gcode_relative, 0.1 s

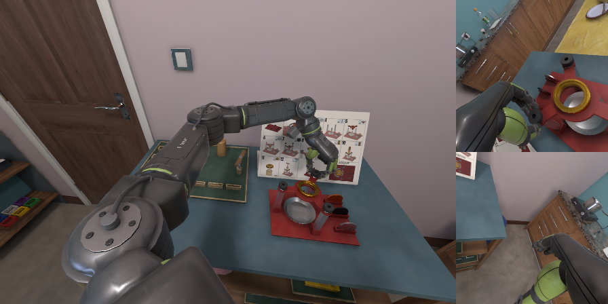R 423 -296 252, 0 0 -100, 100 0 0, 96, tips 15 -12 123, 21 106 124, 4 106 125, -13 107 122, -28 104 102. L 577 206 152, 2 1 -100, -23 97 0, 17, tips 14 -32 124, 24 -65 126, 6 -63 125, -10 -43 56, -22 -42 51. Base. Head 51 38. Camera 79 66 571, 50 61 -62, 77 -63 0

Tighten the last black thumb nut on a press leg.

T1 G91 G1 X0.2 Y-0.3 Z-0.2
T2 G91 G1 X-0.5 Y-0.3 Z0.0 A0.0 B-0.1 C-10.1 S2.6
